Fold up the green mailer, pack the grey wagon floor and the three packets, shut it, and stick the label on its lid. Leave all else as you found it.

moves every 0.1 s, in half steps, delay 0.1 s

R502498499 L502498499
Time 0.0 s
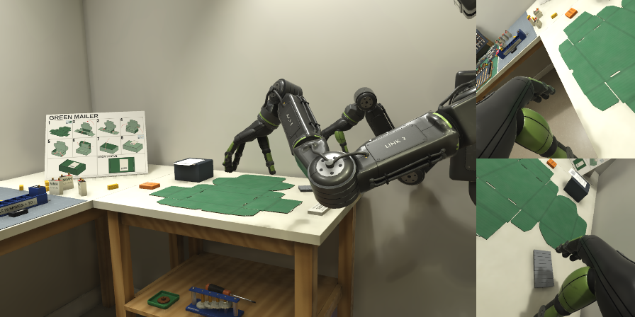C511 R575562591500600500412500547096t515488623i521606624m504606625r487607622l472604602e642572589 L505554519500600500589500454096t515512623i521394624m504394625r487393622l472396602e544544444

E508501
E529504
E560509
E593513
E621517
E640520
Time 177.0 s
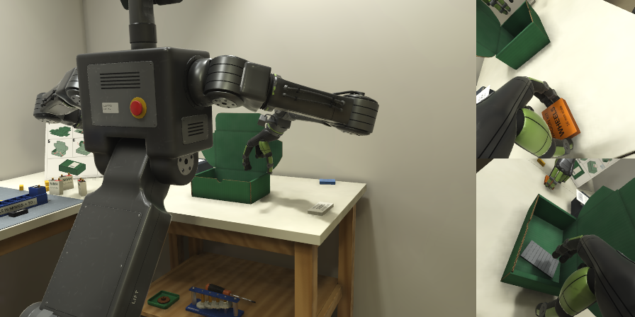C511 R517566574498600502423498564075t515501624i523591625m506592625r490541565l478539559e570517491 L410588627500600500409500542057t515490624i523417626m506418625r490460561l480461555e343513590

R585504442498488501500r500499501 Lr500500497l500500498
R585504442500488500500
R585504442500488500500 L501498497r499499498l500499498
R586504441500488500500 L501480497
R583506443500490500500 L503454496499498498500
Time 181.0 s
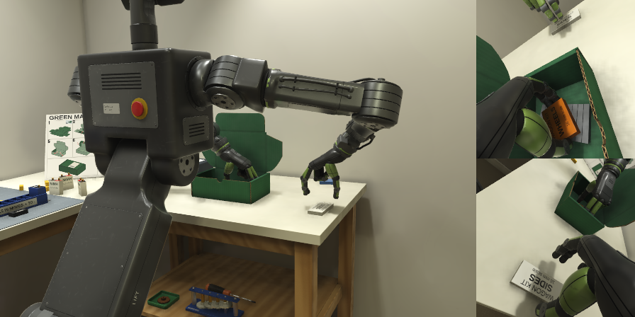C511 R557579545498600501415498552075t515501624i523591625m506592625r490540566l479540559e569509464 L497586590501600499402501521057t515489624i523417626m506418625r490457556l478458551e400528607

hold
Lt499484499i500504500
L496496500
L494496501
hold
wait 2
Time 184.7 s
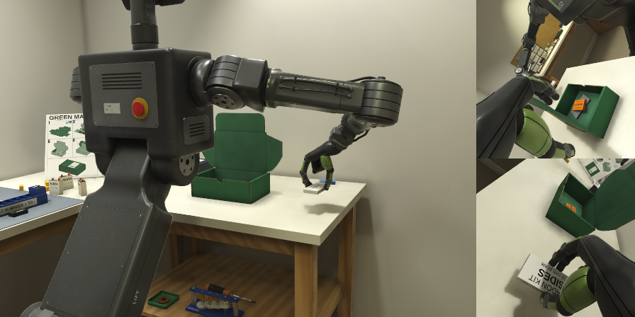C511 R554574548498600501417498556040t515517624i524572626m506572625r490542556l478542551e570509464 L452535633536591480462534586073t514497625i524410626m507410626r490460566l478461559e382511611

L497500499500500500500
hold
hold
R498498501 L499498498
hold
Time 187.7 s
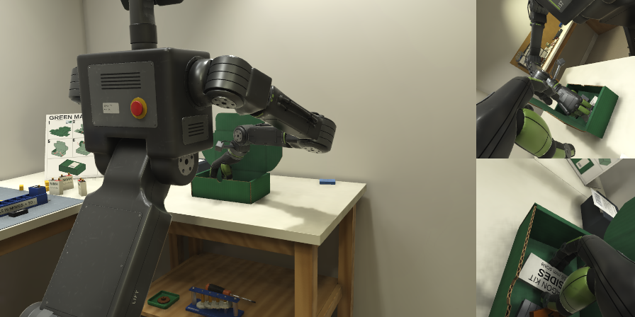C511 R480588597498600501428498570040t515517624i524572626m507572625r490542556l478542551e550533525 L452536634536591479462534586073t514497625i524410626m507410626r490460566l478461559e383511611

hold
Rt501511499i500494499m499495499
Rt500504500i500498500m500498500
Rt500499500i500501500m500501500
Rt500497500i500503500m500503500
Rt500495500i500505500m500505500
Rt500493500i500510500m500510500r500500503l501498503
Rt500493500i500507500m500507500r500499504l501497504
Rt500494499r500498507l500499503
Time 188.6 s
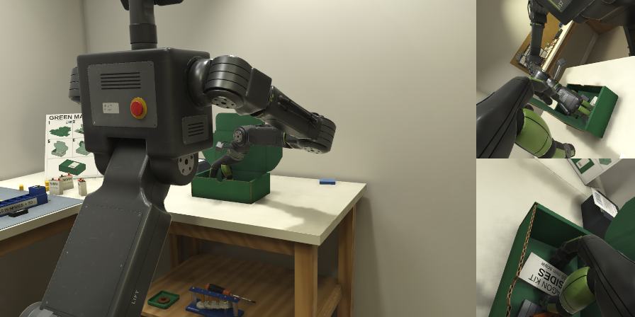C511 R480588597498600501428498570051t515513625i524578626m506579626r490542557l478542552e550533525 L452536634536591479462534586073t514497625i524410626m507410626r490460566l478461559e383511611

Rl501498503
Rr500499505l501498503
R501496497t500499500r500500502
R501486497t500501500r500500502l500500502
R501472497
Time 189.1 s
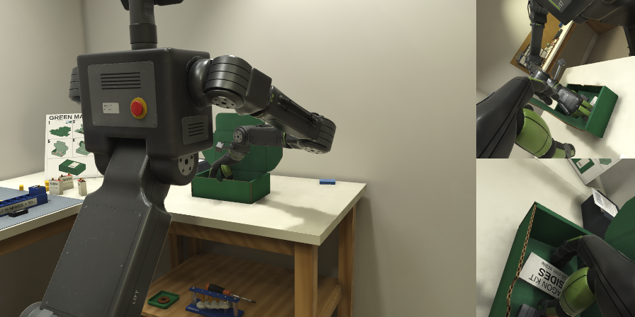C511 R481588597498600501428498570060t515507624i524582626m506582626r490540565l479538558e550532525 L452536634536591479462534586073t514497625i524410626m507410626r490460566l478461559e383511611

R501446497t500503501
R503422496t500504501l500501501
R510410488t500503500
R522412477500502500500
R550444462502508499500
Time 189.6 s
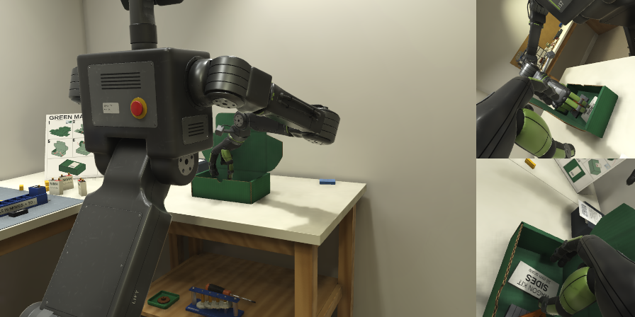C511 R482570596498600501429497570056t515511624i524582626m506582626r490540566l478539559e555524524 L452536634536591479462534586073t514497625i524410626m507410626r490460566l478461559e383511611

R574480452501512497500e549474434
R587496447501516497500e547480418
R587498447501518497500
R586498448501520497500
R586498448502520495500
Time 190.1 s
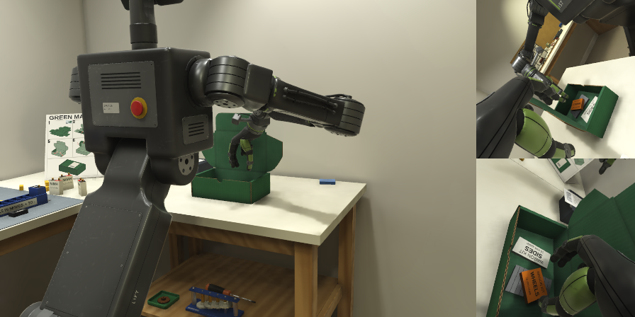C511 R501565584500600503437498578056t515512624i524582626m506582626r490540566l478539559e565519507 L452535634536591479462534586073t514497625i524410626m507410626r490460566l478461559e383511611

R584496449502520495500
R586498448501522497500
R587498450503524496500
R586498452502526495500
R579498465502528495500
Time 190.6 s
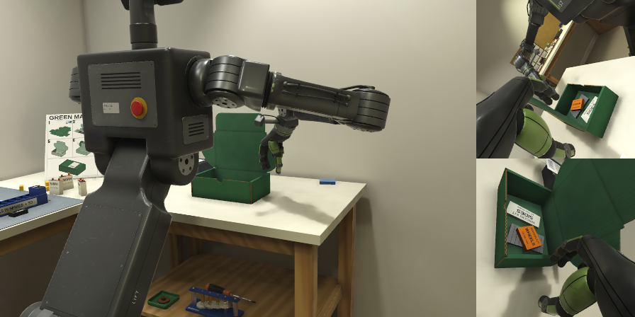C511 R525565571504600504455498589056t515512624i524582626m506582626r490540566l479539559e571513481 L452535634536591479462534586073t514497625i524410626m507410626r490460566l478461559e383511611

R574500486503530494500
R566500526503532494500
R558502562502530495500e503514548
R555502582502528495500e502518572
R554502585502524495500
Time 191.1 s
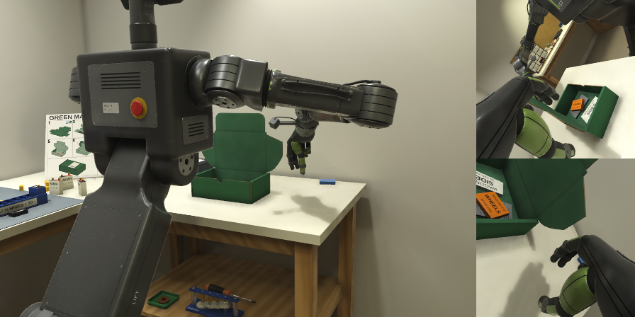C511 R547566575511599504484498599056t515512624i524582626m506582626r490540566l479539559e571512480 L452535633535591480462534586073t514497625i524410626m507410626r490460566l478461559e383511611

R552502581502522495500
R550500582503522494500
R550500582503520494500
R549502585503518494500
R549504585503518496500
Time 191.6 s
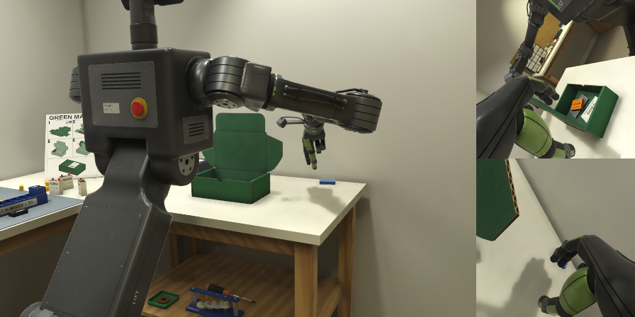C511 R562567598516599503505497600056t515512624i524582626m506582626r490540566l479539559e568517500 L452535633535591480462534586073t514497625i524410626m507410626r490460566l478461559e383511611

R549506585503516496500e472502585
R544514579503512496500
R538524568503510496500
R527544551
R518554534
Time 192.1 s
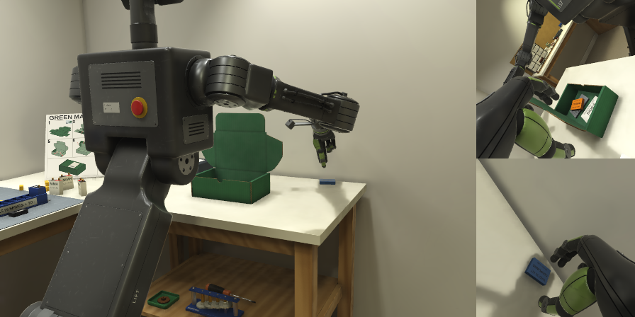C511 R574573620518598501517496598056t515512624i524582626m506582626r490540566l479539559e559519520 L452536634535591480462534586073t514497625i524410626m507410626r490460566l478461559e382511611

R507538514
R502512504
hold
hold
hold
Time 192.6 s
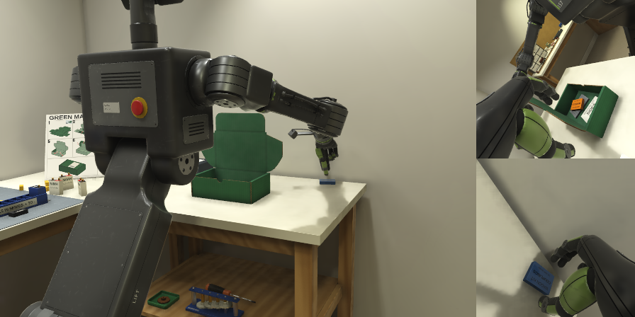C511 R576579623519598502517495598056t515512624i524582626m506582626r490540566l479539559e557521523 L452535634536591480462534586073t514497625i524410626m507410626r490460566l478461559e382511611

hold
R498498496
R498496496
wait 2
R502514508
R506530515
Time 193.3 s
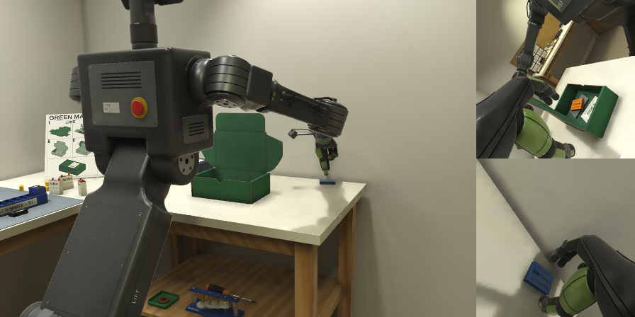C511 R576580623519598502517495598056t515512624i524582626m506582626r490540566l479539559e556522524 L452535634536591479462534586073t514497625i524410626m507410626r490460566l478461559e382511611

R502534512
R499530503
R499528498
R501526497m500501499
R499516498
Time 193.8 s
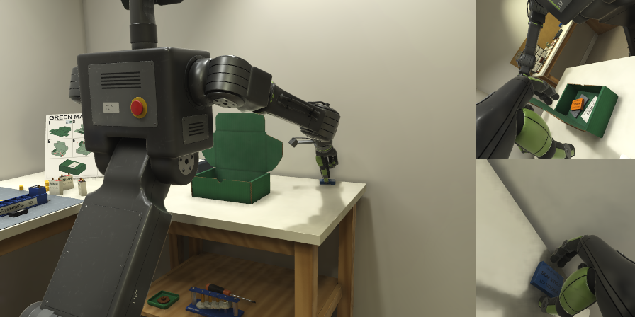C511 R577589626519598502517495598055t515512624i524582626m506581626r490540566l479539559e552525528 L452535634536591480462534586073t514497625i524410626m507410626r490460566l478461559e383511611

hold
hold
hold
Rt500512501i500489500m500489501
hold
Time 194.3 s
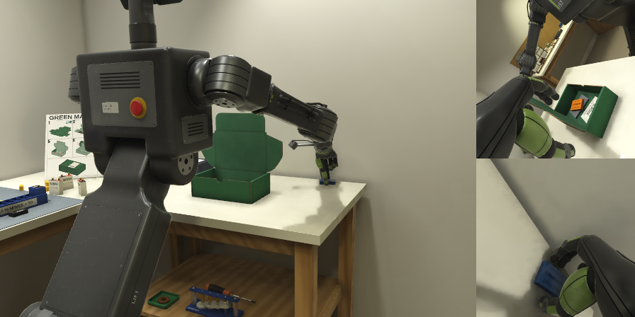C511 R577589626519598502517495598055t515511624i524582626m506580625r490540566l479539559e552525528 L452535633536591479462534586073t514497625i524410626m507410626r490460566l478461559e383511611

Rt501512500i500487499m500488500
Rt502511499
Rt502504499i499498499m500498499
Rt502510498i499497499m500496498r500501498l500500498
Rt503515497i499494499m500493497r500500497l501500497
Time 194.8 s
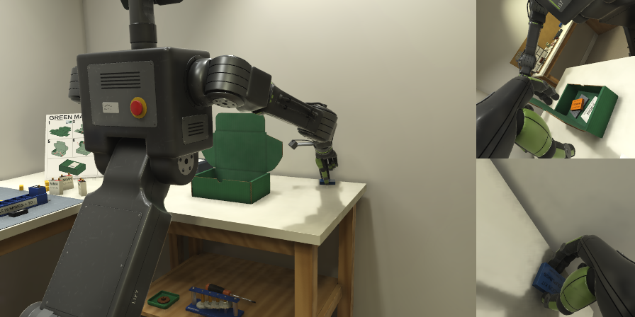C511 R577589626519598502517495598037t513518625i524570625m506570626r490540566l478539559e551525528 L452535634536591479462534586073t514497625i524410626m507410626r490460566l478461559e383511611

Rr500500497
Rt503516497i499493499r500500497l501501498
Rm499493498r500500497l501500498
Rr500500497l500500498
Rr500500497l500500498
hold
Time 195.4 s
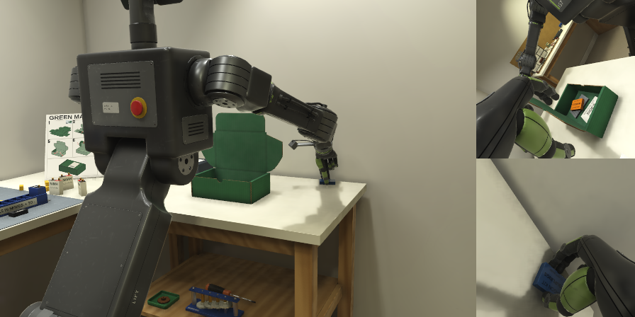C511 R577589626519598502517495598035t513519624i523569625m506569625r490540559l479540554e551525528 L452535634536591479462534586073t514497625i524410626m507410626r490460566l478461559e383511611

Rr500501497l500501498
R500496496
R500482496
R495460496502496499500t501513498i500494498m500494498r499501499l500501499
R487442493502488499500t500511499i500495499m500495499l500501499
R479438491500480500500r500501499e523474483
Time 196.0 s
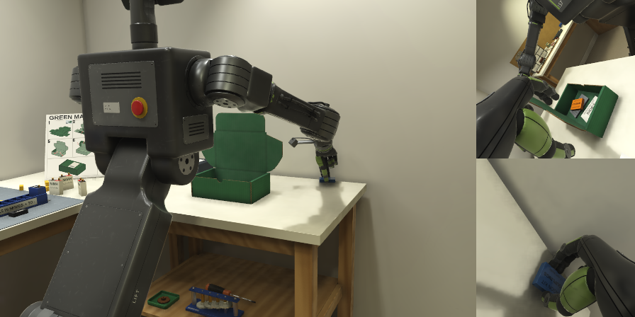C511 R576584626519598502515495599035t514519624i524569625m506569625r490541557l478541552e555523525 L452536634535591479462534586073t514497625i524410626m507410626r490460566l478461559e382511611

R476440488500476500500r500501499e523472483
R479456491500480500500r500502499
R488478495t501512498i499494499m500494498
Rt501511498i499495499
hold
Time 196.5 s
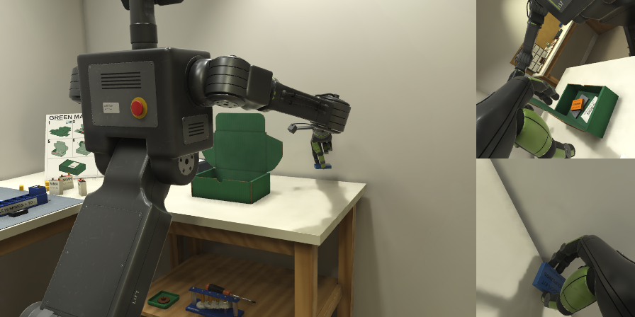C511 R572574624519598505500494600035t513519624i524569626m506569626r490543556l478542551e558519522 L452535634536591479462534586073t514497625i524410626m507410626r490460566l478461559e383511611

Rt500511498
R488494477500496500500
R468488440500490500500
R456486412500488500500
R450484404500486500500
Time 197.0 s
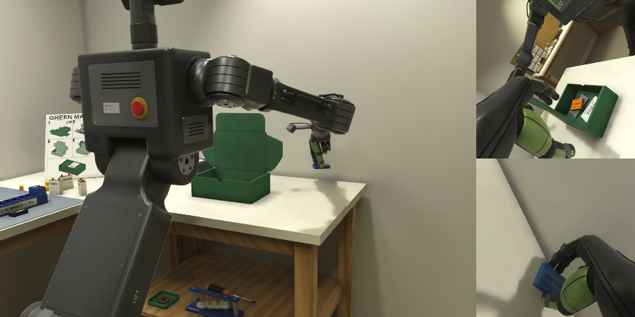C511 R567572616519598506495494600035t513519624i524569626m506569626r490543556l478542551e564519510 L452536634536591479462534586073t514497625i524410626m507410626r490460566l478461559e382511611

R449484407498486501500t501513498i500494499
R450486409499486503500t501515497i500493498m500493497
R450486409499484503500e520480422
R448484410498484501500
R447484408498482501500t502515497
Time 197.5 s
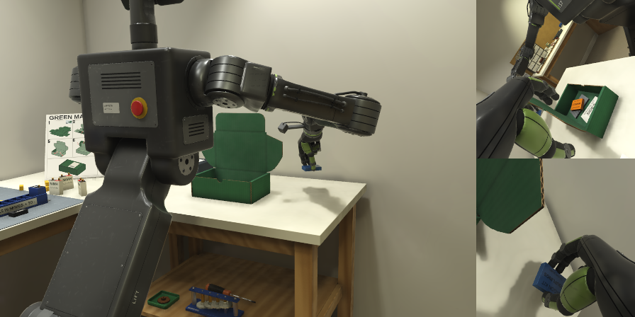C511 R554568591518598509482494598035t513519624i524569625m507569625r490543556l478542551e570515488 L452536634535591479462534586073t514497625i524410626m507410626r490460566l478461559e383511611

R447486408498482501500
R447486408500480500500
R445486409499476503500
R440488437499472503500
R429494485498470501500
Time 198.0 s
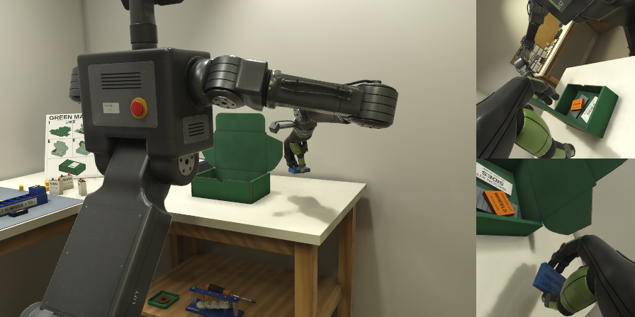C511 R539564567515598512463494593035t513519624i524569625m507569625r490543556l478542551e570509469 L452535633536591479462534586073t514497625i524410626m507410626r490460566l478461559e383511611

R418498525498472501500t502513498i499494499m499494499
R413498546500476500500t502511498i499495499e501530583
R410500552500480500500e496530595
R409498550500482500500
R411498549500482500500m500495498
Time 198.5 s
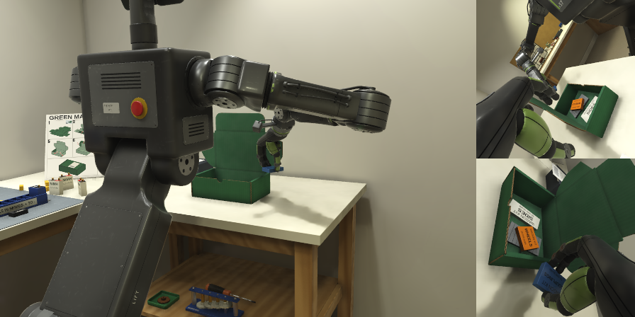C511 R517564576512598515442494582035t513519624i524569625m506569626r490543556l478542551e570517491 L452536634535591479462534586073t514497625i524410626m507410626r490460566l478461559e383511611

R411498549501484502500
R411500549501486502500
R411500549500486500500
R414504548502488499500
R418514546502490499500t500511499
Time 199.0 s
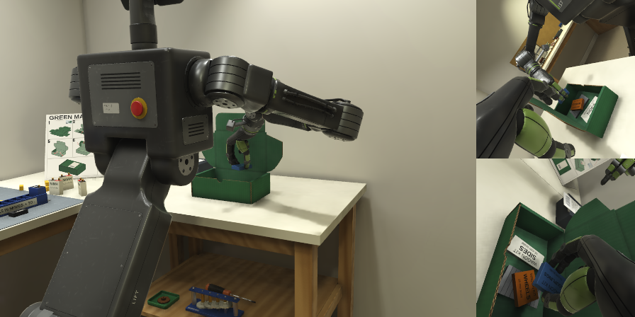C511 R492565590509598516431495572035t513519624i524569625m506569625r490543556l478542551e559524517 L452536634535591480462534586073t514497625i524410626m507410626r490460566l478461559e383511611

R435540535501494502500e456528553
R462570518e468536521
R485578506t501513498i499494499m500494498 Le501492502
R496560497t501515497m500493498
R503540496i499493499
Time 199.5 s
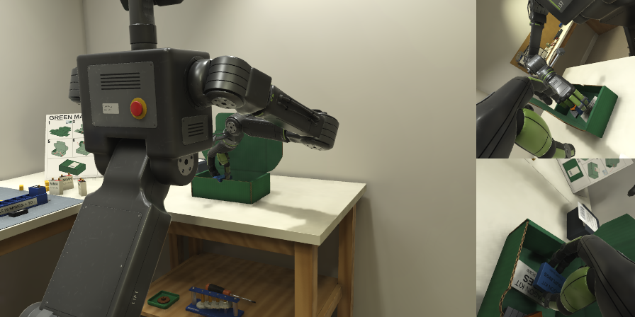C511 R479580597508598517428494570035t513519625i524569625m506569625r490543556l478542551e551533523 L452536634536591479462534586073t514497625i524410626m507410626r490460566l478461559e382510611

R503530496t501511498i500495499m500495498
R501520497t501510498
hold
Rt502512498i499495499m499494499
Rt502514498
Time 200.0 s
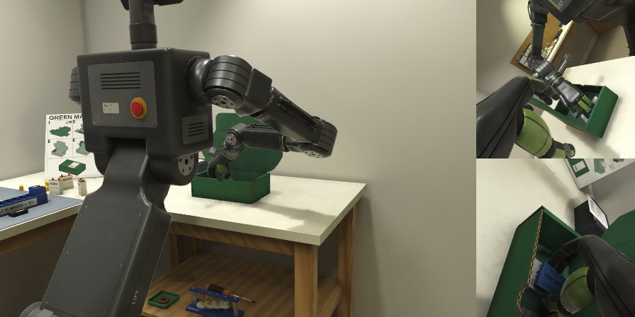C511 R480585597508598517429493570035t512518624i524568625m507569625r490543556l478542551e550535522 L452535634536591479462534586073t514497625i524410626m507410626r490460566l478461559e382510611

Rt502515497i499494498m500493498
Rt501508499i500497499m500497499
Rt500499500i501500500m500500499
Rt500498500i500502500m500502500
Rt500496500i500504500m500504500
Rt501493500i500511500m500510500r500499502l500499501
Rt502495500i500509500r500496504l500500503
Rt502500500m500505500r500499505l500499503
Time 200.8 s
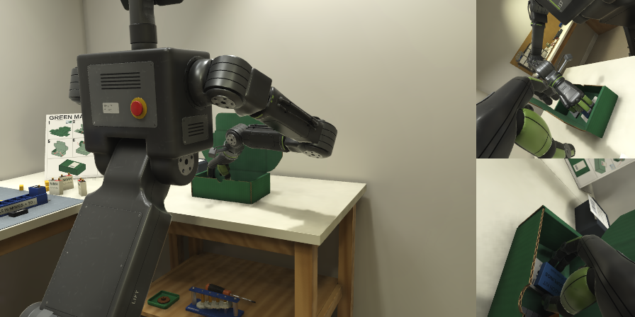C511 R480586597508598517429494570049t513512624i525577625m506577625r490542557l478541552e550535522 L452536634536591479462534586073t514497625i524410626m507410626r490460566l478461559e382510611

Ri499501500r500499503l501497504
Rr500501504l501498504
Rt501501500l501499503
R501490497r500500503
R501480497r500500502l500500502
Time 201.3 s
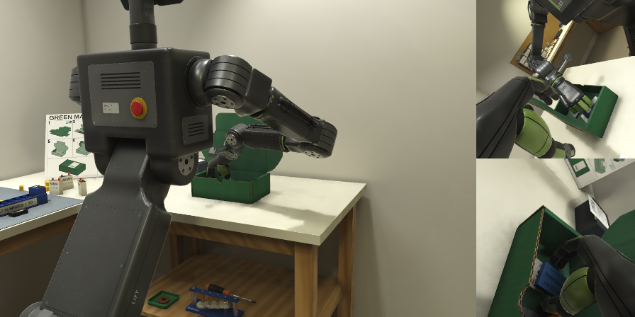C511 R480585597508598517429494570051t515514624i524579625m506579625r490541563l479539558e551535522 L452536634536591479462534586073t514497625i524410626m507410626r490460566l478461559e382510611

R501458497
R502430499r500499501
R510410493r500499501
R523408479500498500500
R542414469501490502500
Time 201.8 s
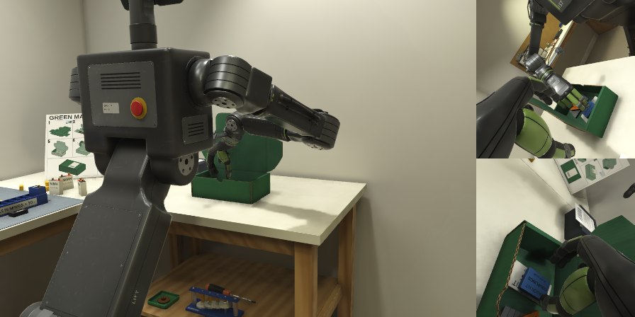C511 R481569596508598517428493570051t515514624i524579625m506579625r490540566l478539559e555526523 L452536634536591479462534586073t514497625i524410626m507410626r490460566l478461559e382510611

R565428464503482505500
R579440461504478507500
R583446461505474509500
R586450461505470509500
R588454460505468509500
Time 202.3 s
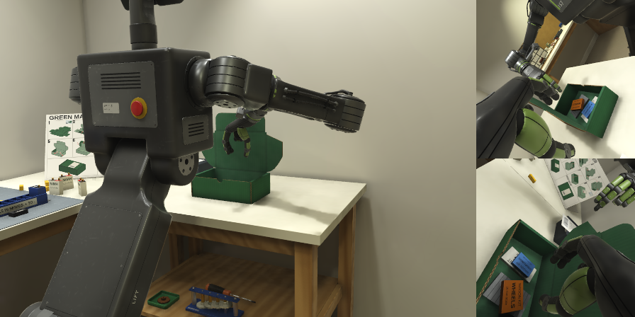C511 R498553588500598521419488557051t515514624i524579625m506579625r490540566l478539559e566516508 L452535634536591479462534586073t514497625i524410626m507410626r490460566l478461559e382510611

R586458461506468511500
R587460463504466512500
R584462467504464512500
R577466471506466511500
R573470475506466511500e502492499
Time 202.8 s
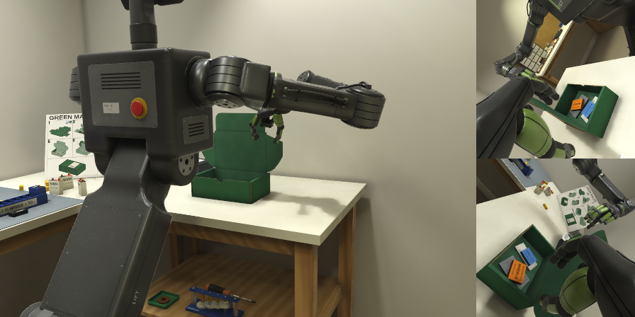C511 R521541578484596524407477529051t515514624i524579625m506579625r490540566l478539559e570513492 L452535633536591479462534586073t514497625i524410626m507410626r490460566l478461559e382510611

R566474479506464511500
R559484505505464509500
R555498544503466510500
R538506550502474508500
R514506527
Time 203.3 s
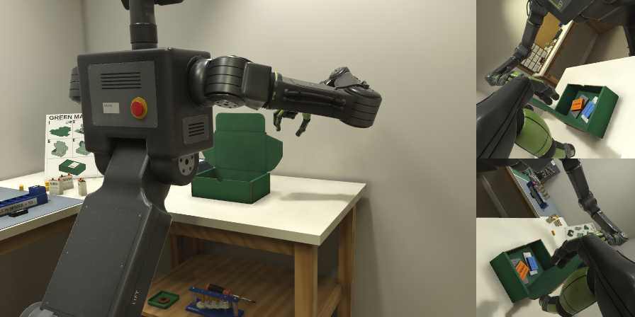C511 R539536580465591522406466494051t515514624i524579625m506579625r490540566l478539559e568513505 L452535633535591480462534586073t514497625i524410626m507410626r490460566l478461559e382510611

hold
hold
hold
R500500500
R497502504500498500500t500505500i500495500m500495500 L502500499t501497500i500503500m500505500
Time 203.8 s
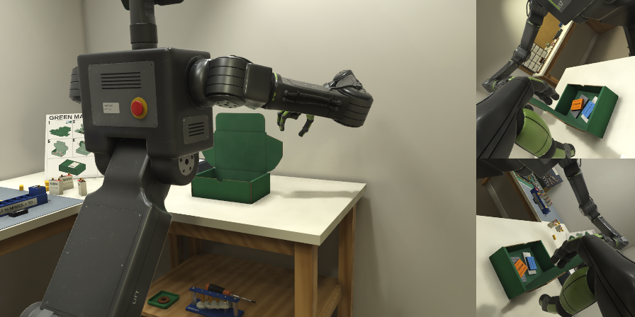C511 R540536582464591521407465491051t515514624i524579625m506579625r490540566l478539559e567513506 L452535633536591480462534586073t514497625i524410626m507410626r490460566l478461559e382510611

R483508518503492501500 L513504495501504497500
R468516530506486503500t500505500i500495500m500495500 L524506490500508496500t500496500i500503500m500505500
R468520528506484503500t500504500i500495500m500495500 L525508487500510496500t500496500i500503500m500505500
R472522519503486501500t500504500i500495500m500495500 L523510488500508496500t500496500i500503500m500505500
R475522513502490499500t500504500i500495500m500495500 L519510488500508496500t500496500i500503500m500506500
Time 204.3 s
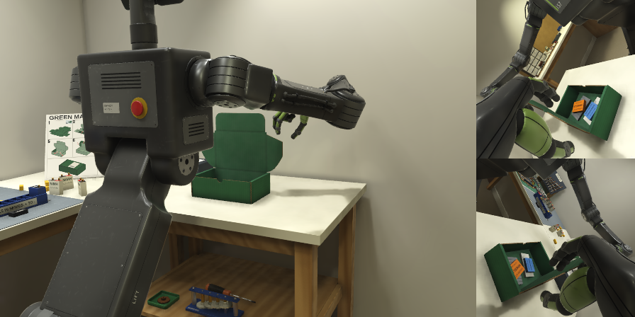C511 R535540588460590520409464481037t515520624i524572625m506572625r490540566l478539559e563515515 L457537632537590477468535588062t515492625i524414626m507417626r490460566l478461559e387511612

R477520512503494501500t500504500i500495500m500495500 L514510488501508497500t500496500i500503500m500506500
R479518511t500504500i500495500m500495500e491502518 L512512489502506499500t500496500i500504500m500506500
R481516510500498500500t500504500i500495500m500495500 L513512491502506499500t500496500i500504500m500506500
R482514509t500504500i500495500m500495500 L513512491499506498500t500496500i500504500m500506500
R482514509t500504500i500495500m500495500 L513512491499504498500t500496500i500505500m500506500
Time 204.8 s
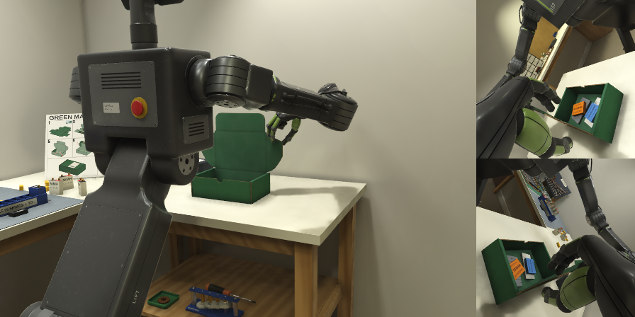C511 R529546591459589519410464476024t515526624i524564625m506564625r490540566l478539559e561517519 L461541630537590475474535590049t515487625i524419626m507426626r490460566l478461559e392513612

R488508507498502501500t500504500i500495500m500495500 L511510492t500496500i500505500m500506500
R495502498497504504500t500504500i500495500m500501500 L509506491t500496500i500506500m500506500
R497498495497506504500t500502500i500495500 L509506491t500495500i500506500m500506500
R496498493497506504500t500499500i500495500 L510506493t500495500i500507500m500506500
R494498494497506504500i500495500 L510508493t500495500i500507500m500506500
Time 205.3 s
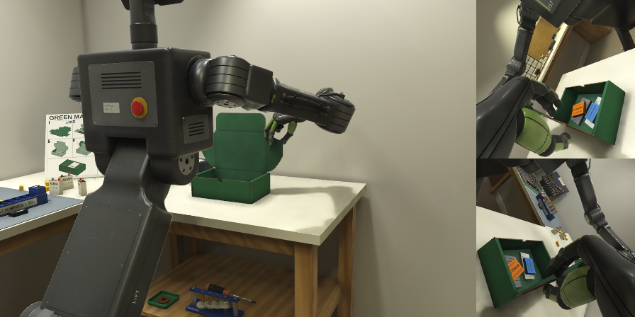C511 R527548592458589518410462480015t515530625i524556626m507563625r490540566l478539559e560518519 L465544628537589475476536590033t515480625i524428626m507436626r490460566l478461559e393515611

R494498494499506503500t500501500i500496500m500499500 L509508491t500495500i500507500m500501500
R494498492499508503500t501508499i499498499m500497499 L509508491t500494499i500507499m500499499
R494498492499508503500t501514497i499496498m500494498r500500497l501501498 L508506494t500494499i500507499
R494498492499506503500t501511497i499498498 L503502494498496501500t500495500i500506500
R494496492499506503500m499494498r500500497l501500497 L498500492496494502500i500504500
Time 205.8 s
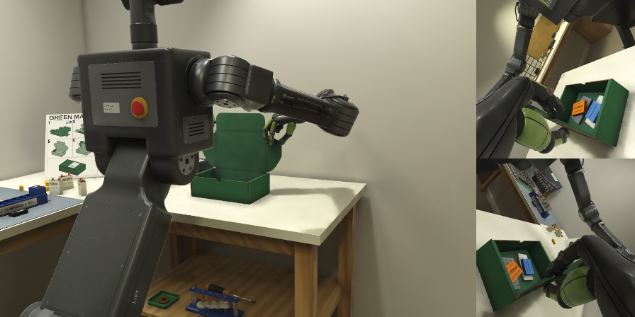C511 R526548591457588520410459486007t515534624i523550624m507562625r490540564l479539558e562520515 L467547626537589475475536590019t515472624i524439625m507438625r490460566l478461559e394516611

R494496492501508502500t501507497i500499499m499493497r500500497l500500498 L495498491496492500500t500502500i500505500
R492498493500508500500t502509497l500500498 L495498491496490500500i500505500
Rt502511496i500498499m499491496r500500497l500500498 L495498491496490500500i500505500
Rt503513496i499497499l500501498 L495498491497490499500i500505500
Rt503514496i499497499m499490496r500501497l500501498 L497498490497490499500t501492499i499502499m500503499r500500499
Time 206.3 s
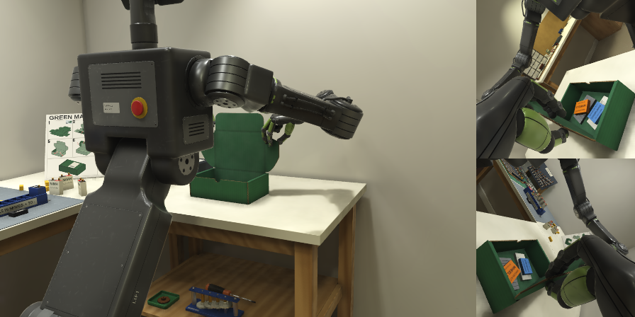C511 R524548590457588521410458490005t514535623i523548623m506561625r490540560l479540555e563521512 L467547625539589474468539586017t515474624i524447626m507438625r490460566l478461559e389518610

R499496498i499497499m500489495l500501498 L496498488497490499500t502484497i498504498m499506498r500500497l501499498
Rt503515495i499496499m500488495r500501498l500501498 L496498488497490499500t502481495i498505497m499508497l501499497
Ri499495498l500501498 L496498488497490499500t502488496i499503498m499506497r500500497
Rr499501499 L496498488498490501500t502490497i500502499m500508497r500500497l501500498
R498498496501504502500t504516495 L498498488498488501500t502488496i500502499m500509496l500500498e476496497
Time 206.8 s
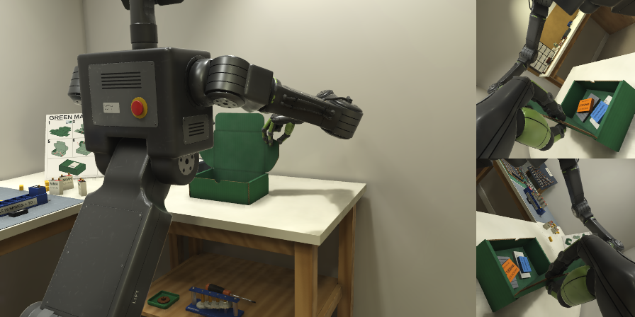C511 R524548590457588521410458490003t514536623i522547623m507559625r490541557l478541552e563521512 L466547623541588476461541582005t514466623i522452623m506439625r490460563l479460556e384520609

R493498495501516502500 L499498485499478498500t502487496m499509496r500500497l500500498e460502492
R486500491499528503500r500502499 L500498482498470496500t503485495i499504499m499511496l500500498e449510484
R482500487500534504500 L500500478496466497500r500500497l500499498e444510480
R480500488502536504500 L500500479498466496500l500499498e446506479
R481502490502534504500 L503502480498466496500t503485495i499504498r499499498l500499498e448504478
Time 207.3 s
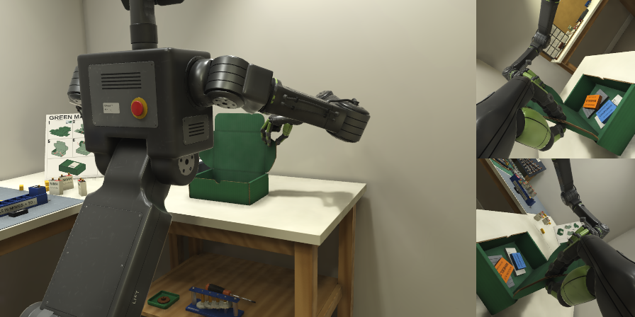C511 R522548588461587530410456509002t515536624i522547623m507558624r490543556l478542551e566522499 L466547619547587486442543569002t514465623i522454623m506442624r491460558l479460553e369521605

R482504491503534505500i499494498m499492496 L503504480497466495500t503484495i499505498
R481504494505534504500 L505506479499464494500l500499499
R481504494506534503500 L506506481499466494500r500498499
R479506495507534505500i497492497m499493497e505492454 L509506482501466493500
R478508498507534505500 L511508483501466493500t503487496i498508497
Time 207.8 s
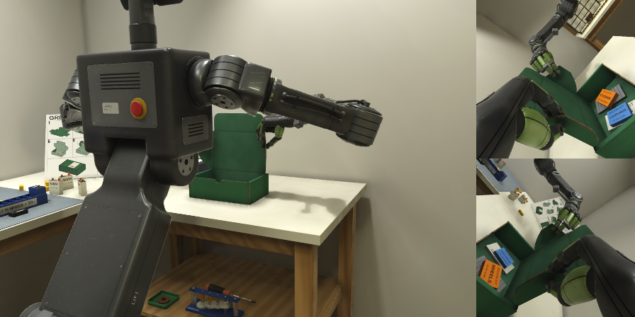C511 R518548587470584545419453535000t515537623i523549624m507557624r490543556l478542551e569522485 L467547614553585501425547547001t514463623i522453624m506443624r490458556l478458551e356520598

R479508500507534505500 L511510483501466493500
R479508500508534503500t503514495i498490495 L509510484503466492500
R483508498508528503500 L507508487503472492500i498510495m499506498
R485508497508520503500 L506508490503480492500
R486508499507516501500 L507510492503482494500
